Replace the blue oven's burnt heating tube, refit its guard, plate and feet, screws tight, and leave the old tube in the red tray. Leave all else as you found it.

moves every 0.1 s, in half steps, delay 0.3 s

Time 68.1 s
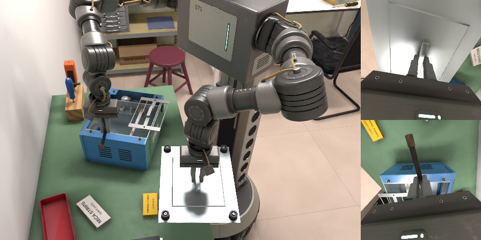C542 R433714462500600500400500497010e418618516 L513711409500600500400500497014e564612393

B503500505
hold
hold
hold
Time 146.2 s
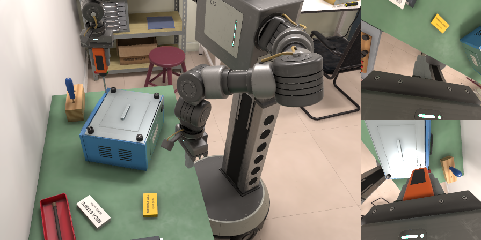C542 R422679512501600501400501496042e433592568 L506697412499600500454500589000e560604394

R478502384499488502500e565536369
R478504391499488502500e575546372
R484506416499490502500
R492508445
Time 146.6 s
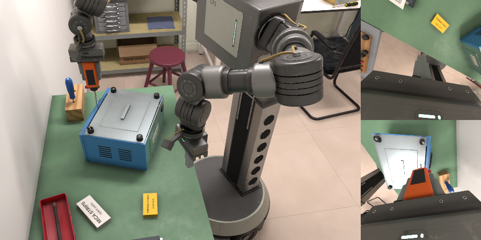C542 R418679489501600500401501488042e443597543 L506697412499600500454500589000e560604394

R495504475499496502500
hold
hold
hold
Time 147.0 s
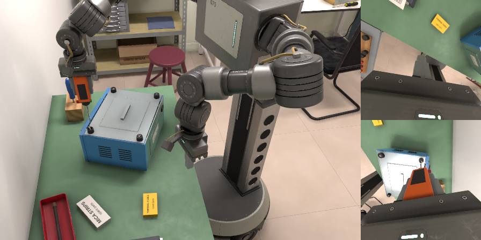C542 R416681474500600500402500482042e454605527 L506697411499600500454499589000e560604394

hold
R490500511
R481504520
R480516521
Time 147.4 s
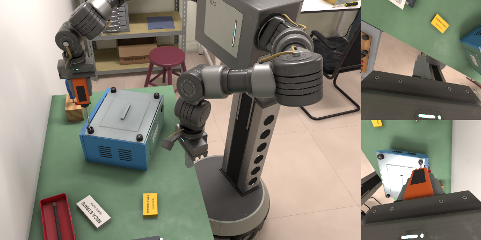C542 R415681474500600500402500481042e454605527 L506697412499600500454500589000e560604394

R489526513
R498524504
R504512497
R507500495
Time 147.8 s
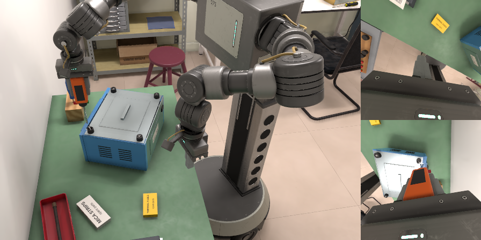C542 R413683476500600500402500481042e451606529 L506697412499600500454500589000e560604394

R506494496
R505492498
R504492497
R504492497
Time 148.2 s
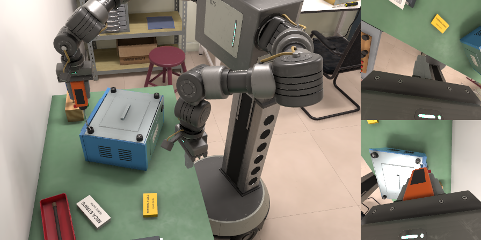C542 R413686476500600500402500481042e451607529 L506697412499600500454500589000e560604394

R506492496
R506494496
R506494496
R504496497
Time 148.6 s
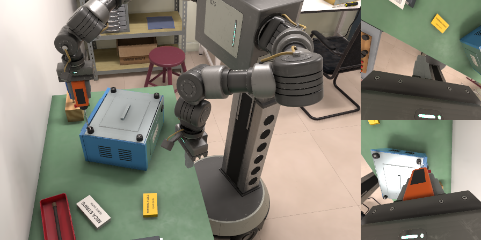C542 R413685475500600500402500481042e451607528 L506697412499600500454500589000e560604394

R504496497
R504496497
R505496498
R505496498
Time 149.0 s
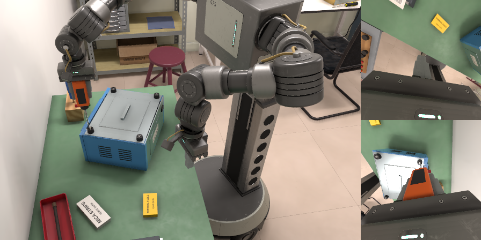C542 R414684475500600500402500481042e452607527 L506697412499600500454500589000e560604394

R505496498
R504486497
R503476499
hold
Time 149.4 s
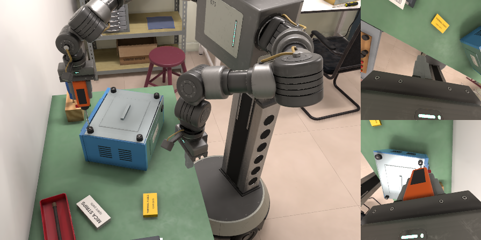C542 R415684474500600500402500481042e453607527 L506697412499600500454500589000e560604394

R502488501
hold
hold
hold
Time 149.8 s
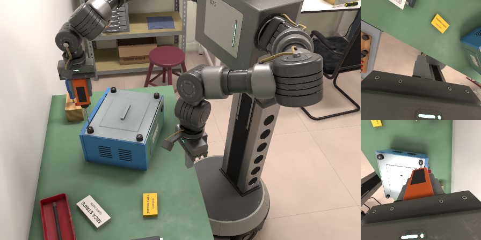C542 R416682474500600500402500481042e454605527 L506697412499600500454500589000e560604394

R499510502
R499522502
R499528502
R499524502
